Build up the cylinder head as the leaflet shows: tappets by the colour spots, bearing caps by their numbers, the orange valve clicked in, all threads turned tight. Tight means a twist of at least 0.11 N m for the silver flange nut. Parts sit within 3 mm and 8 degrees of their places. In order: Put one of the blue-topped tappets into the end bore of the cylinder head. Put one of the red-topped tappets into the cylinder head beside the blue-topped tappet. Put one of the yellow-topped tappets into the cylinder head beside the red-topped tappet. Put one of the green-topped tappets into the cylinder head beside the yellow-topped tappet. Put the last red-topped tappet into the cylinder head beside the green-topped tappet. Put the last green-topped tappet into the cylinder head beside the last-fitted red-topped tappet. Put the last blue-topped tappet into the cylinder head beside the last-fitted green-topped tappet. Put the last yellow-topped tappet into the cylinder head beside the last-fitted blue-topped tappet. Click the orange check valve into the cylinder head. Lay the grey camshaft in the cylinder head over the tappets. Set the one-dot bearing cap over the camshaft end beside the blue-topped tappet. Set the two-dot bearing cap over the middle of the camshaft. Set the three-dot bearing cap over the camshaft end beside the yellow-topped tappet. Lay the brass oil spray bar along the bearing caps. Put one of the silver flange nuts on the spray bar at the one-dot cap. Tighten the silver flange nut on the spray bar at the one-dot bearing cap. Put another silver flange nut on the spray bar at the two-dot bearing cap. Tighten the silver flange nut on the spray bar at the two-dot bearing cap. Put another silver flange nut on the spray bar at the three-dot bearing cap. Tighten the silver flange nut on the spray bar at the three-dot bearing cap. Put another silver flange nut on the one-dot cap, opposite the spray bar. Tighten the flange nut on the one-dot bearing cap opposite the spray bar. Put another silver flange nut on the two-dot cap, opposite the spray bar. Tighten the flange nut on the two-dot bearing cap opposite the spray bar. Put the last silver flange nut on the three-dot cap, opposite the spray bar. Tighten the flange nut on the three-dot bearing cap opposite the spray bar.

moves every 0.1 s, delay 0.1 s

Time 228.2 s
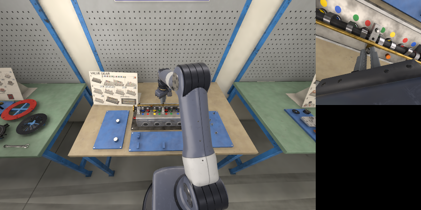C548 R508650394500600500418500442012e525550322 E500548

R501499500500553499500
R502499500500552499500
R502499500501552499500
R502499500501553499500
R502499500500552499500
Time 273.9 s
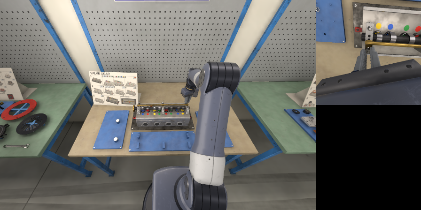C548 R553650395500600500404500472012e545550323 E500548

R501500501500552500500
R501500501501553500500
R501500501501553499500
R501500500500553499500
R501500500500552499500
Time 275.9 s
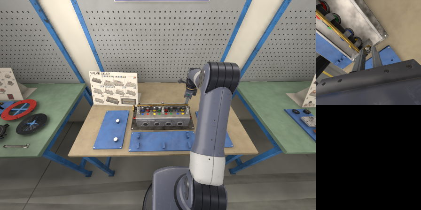C548 R553650395500600500529500596018e545549322 E500548

R500499499501448501500
R500499499501447500500
R500499499500448500500
R500499499500448501500
R500500499500447501500
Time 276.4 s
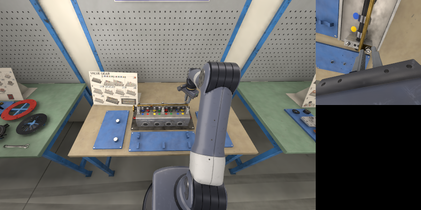C548 R553650396500600500435500576018e545549322 E500548

R501500499500447500500
R500499499501448500500
R500499499501448501500
R501499499500446501500
R501499499500447500500
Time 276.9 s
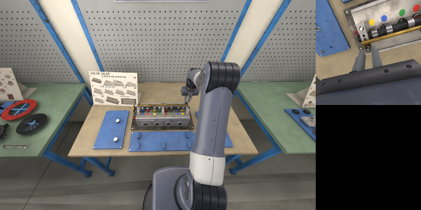C548 R553650396500600500401500486018e545549322 E500548

R500499499500447500500
R500499498500448500500
R500500499501447501500
R500499499501447501500
R501499499500447500500
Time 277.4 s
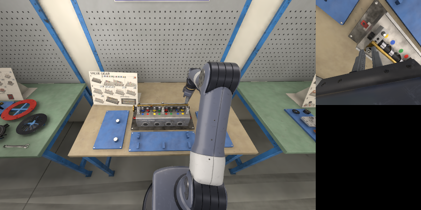C548 R553650395500600500459500409018e545549322 E500548

R500499499500447500500
R500500499501447501500
R500499499501448501500
R501499499500448500500
R500500499500451500489
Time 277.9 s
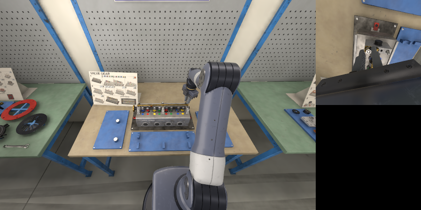C548 R553650395499600500555500417018e545549322 E500548

R500501499501470500500
R500500499501489500500
hold
hold
R500500499500523500500
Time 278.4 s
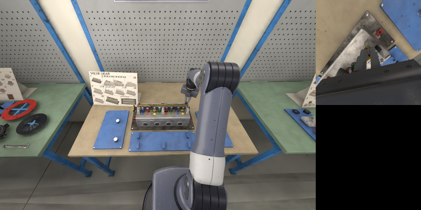C548 R553650396500600500587500451012e545549322 E500548

R500500499500545500500
R500501499500553500500
R500501499500553500500
R500500499500552500500
R500500499499553500500
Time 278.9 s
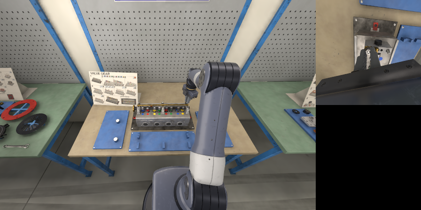C548 R553650395500600500532500405012e545549322 E500548

R500500500499552500500
R500500500500553500500
R500500500500553499500
R500500500500553499500
R500500500500553500500
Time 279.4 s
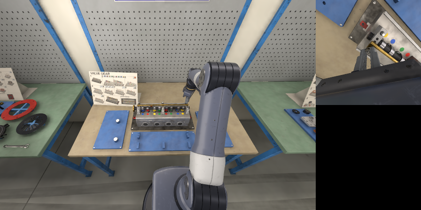C548 R553650395500600500437500422012e545550323 E500548

R500500500501552500500
R500500501500552499500
R500500501500553499500
R501500501501553500500
R501500501501553500500
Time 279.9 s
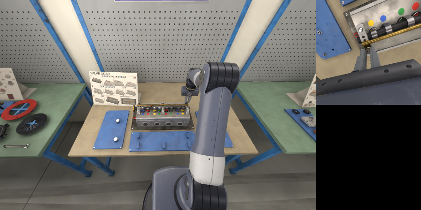C548 R553650395500600499401500512012e545550323 E500548

R501500501500553499500
R501500500500553499500
R501500500501553499500
R501500500500552499500
R501500500500553499500
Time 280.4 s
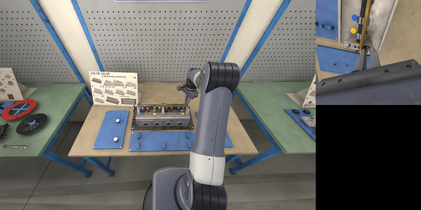C548 R553650395500600500457500590012e545550323 E500548

R501500500500552499500
R502500500500553499500
R502500500500553499500
R501500499500552499500
R501500499500549499510
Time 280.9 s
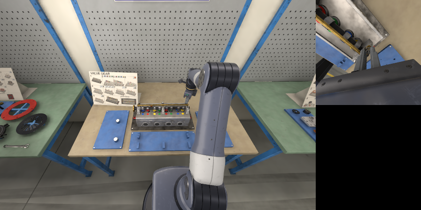C548 R553650395500600499554501584012e545550323 E500548

R501499499500531499506
R501498499501506500500
R500497499501479500500
R500498499500458500500
R500499499500449500500
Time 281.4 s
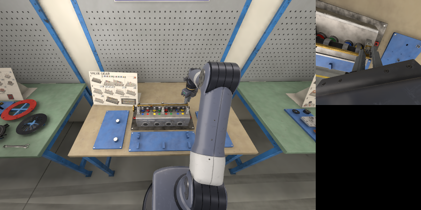C548 R553650395500600500578500563018e545549322 E500548

R501500499500447501500
R501499499500448501500
R500499499501448501500
R500499499501447501500
R500499499500447500500
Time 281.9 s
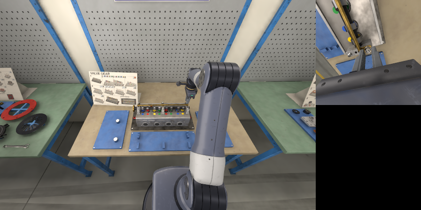C548 R553650395500600500490500600018e545549322 E500548

R501500499500447500500
R500500499500446500500
R500499499500447501500
R500499499500447501500
R501499499501448500500
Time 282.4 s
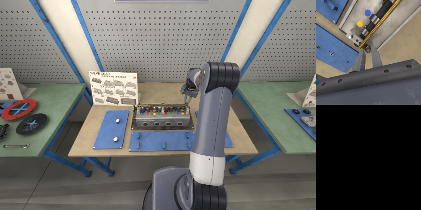C548 R553650396500600500410500544018e545550322 E500548

R501499499501448500500
R500499499500447501500
R500500499500447501500
R500500499500448500500
R500499499500447500500
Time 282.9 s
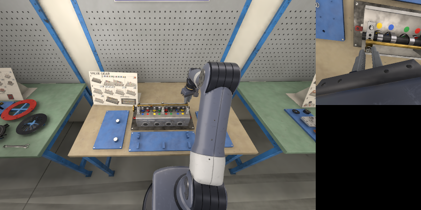C548 R553650396500600500414500448018e545549322 E500548

R500499499501448500500
R501499499501447501500
R501499498500447501500
R500499499500448500500
R500499499501447500500
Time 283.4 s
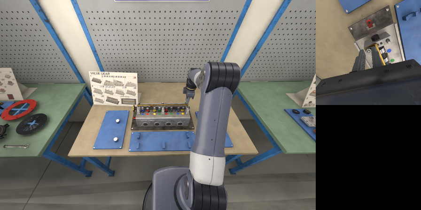C548 R553650395500600500498500400018e545549322 E500548

R500500499501447500500
R501500499500447500500
R500500499500451501489
R500501499500470501500
hold
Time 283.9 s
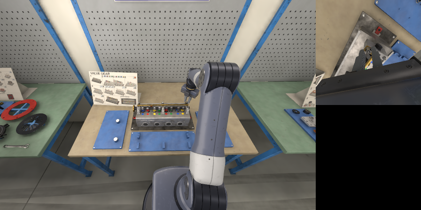C548 R553650395500600500582500443015e545550323 E500548

hold
hold
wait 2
R500501499500522500500
R500501499500543499500
R500501499500551499500
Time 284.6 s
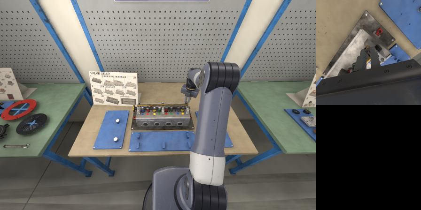C548 R553650396500600500581500441012e545550323 E500548

R500501499500551500500
R500501499500552500500
R500501499500553500500
R500501500500552500500
R500501500500551500500
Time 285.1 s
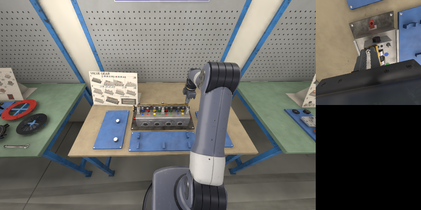C548 R553650395500600500497500400012e545549323 E500548

R500501500500552500500
R500501500499552499500
R500501500499552499500
R500501500500551500500
R500501500501552500500
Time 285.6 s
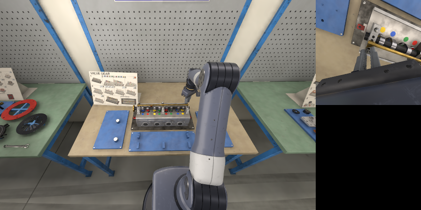C548 R553650395500600499416500445012e545550323 E500548

R500501501501553499500
R501501501500552499500
R501501501500552500500
R501501501501552500500
R501501501501552499500
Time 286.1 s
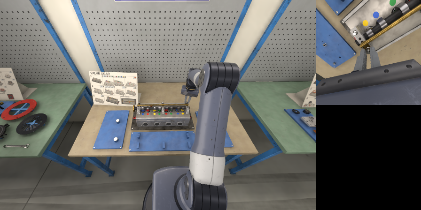C548 R553650395500600499407500538012e545550323 E500548

R501501500500552499500
R501501500500552499500
R501501500500552499500
R501501500500551499500
R502501500500552499500
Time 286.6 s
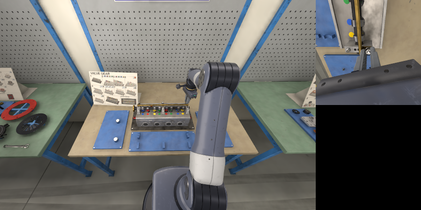C548 R553651395500600500478500598012e545550323 E500548

R502501500500551499500
R502501500500547499500
R501501499500540499500
R501500499500533500500
R501500499500528500500
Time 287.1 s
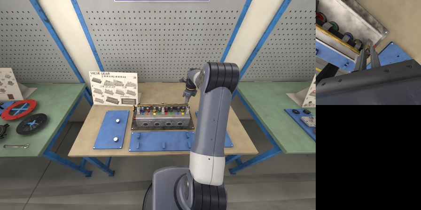C548 R553651395500600499561500579012e545550323 E500548

R501500499500523499500
R501501499500518499500
R501501499500512500500
R501500499500507500500
R501500499500505500500
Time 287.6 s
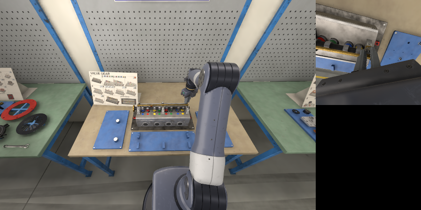C548 R553651396500600500586500551012e545550323 E500548

R501500499500504500500
R500499499500499500500
hold
hold
hold
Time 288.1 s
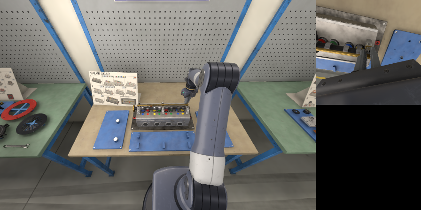C548 R553651395500600499587501549012e545550323 E500548

hold
R500499499500500500510
R500499499500500500503
R501496499500499500500
R504488498500495500500
R508484496501488500500
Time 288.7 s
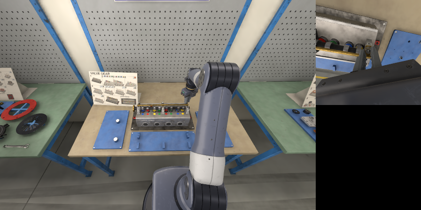C548 R553649395500600499586501551015e545550323 E500548

R513489493501478501500
R517496491500471501500
R520500491500469500503
R520503491500468500500
R519507491500467500500
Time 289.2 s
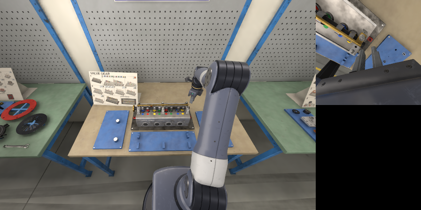C548 R561646392500600500553500585018e548547319 E500548

R519511491500467500500
R520513491500468500500
R520515491500468500500
R519515491500468500500
R519515491501467500503
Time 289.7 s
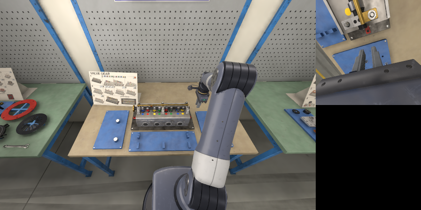C548 R572653388500600499494501600018e554548319 E500548

R519515491501467500500
R519515490500468500500
R520515491500468500500
R520515491500467500500
R519515491500467500500
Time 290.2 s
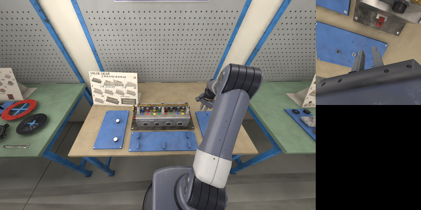C548 R583662383501600500436500577021e560551320 E500548

R519515491500467500500
R519515491500467500500
R519516491500467500503
R519515491500468500500
R520515491501467500500
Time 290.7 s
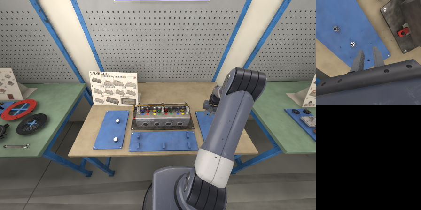C548 R594671379501600500403501525024e566555322 E500548

R519515491501467501500
R518514491500468500500
R518514492500469500500
R516513492500473500500
R512511494500480500500
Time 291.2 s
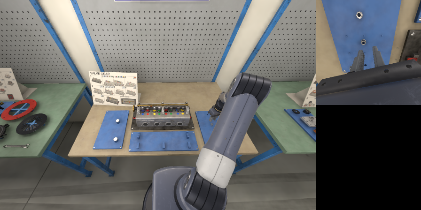C548 R604679374500600500406500465024e574560323 E500548

R507507496500486500500
R503503498
hold
hold
R500509499
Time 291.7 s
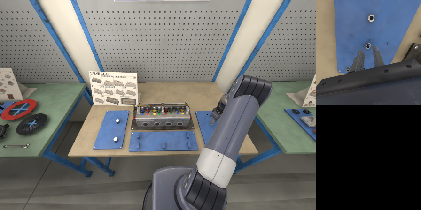C548 R607682373500600500414500450024e577563323 E500548

R501518499500502500500
R501519499
R501515499
R500509499
hold
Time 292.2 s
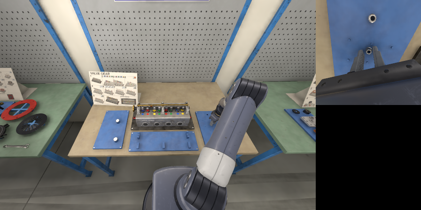C548 R607691373500600499413499451024e579568326 E500548

R500500500
R500500499500500499476
hold
R499499500
hold
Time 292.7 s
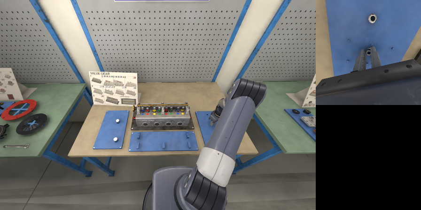C548 R607691373501600499413500451013e579568327 E500548

R500499499
hold
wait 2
R499487499
R496474500501499500500
R487464500500495501500
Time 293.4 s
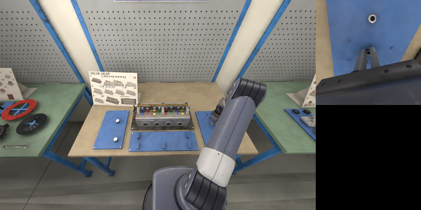C548 R607689373501600500413500451012e578567326 E500548

R477460500500490501500
R466460501500486500500
R460464501500484500500
R458466502500483500500
R458466502500483500500
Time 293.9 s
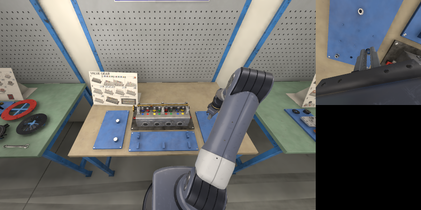C548 R593669374501600500424501435012e567552319 E500548

R458467501499483501500
R459467501500483501500
R458466502500482501500
R457468501500482501500
R454478502500481500500
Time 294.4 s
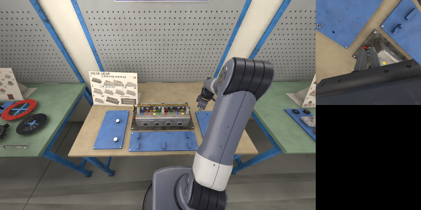C548 R570650375501600500450500413012e552540310 E500548

R450489502500479500500
R447496502500478501500
R447498502500478501500
R448499502500478500500
R447499503500478500500
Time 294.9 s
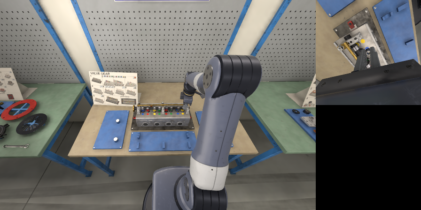C548 R542644376501600500488500401012e540537307 E500548

R447499503500478501500
R447499502500478501500
R447498502500478501500
R448498502500479501500
R447499502500478501500
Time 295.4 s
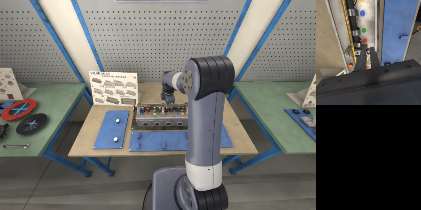C548 R512643378501600500530500405012e528539308 E500548

R448499502500478501500
R447499503500478501500
R447499502500478501500
R449499502500479501500
R452499502500480501500
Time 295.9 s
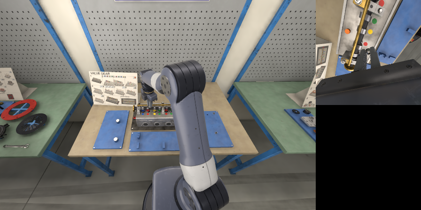C548 R482643379500600500567500426012e514544312 E500548

R463499501500484500500
R475499501501489500500
R488498500501495501500
hold
hold
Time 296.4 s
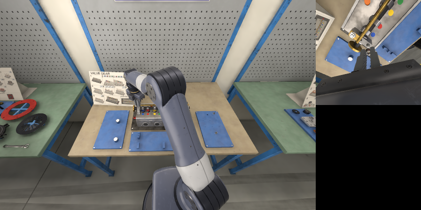C548 R464643380500600500584500445012e505550314 E500548

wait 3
R502499500
hold
hold
R502499499
hold
hold
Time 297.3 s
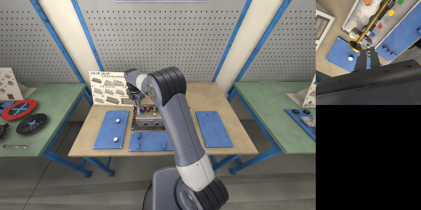C548 R464643380500600500583500445012e505550314 E500548

R501500499
R501502499
R501504499
R501505499
R501505499
R502504499
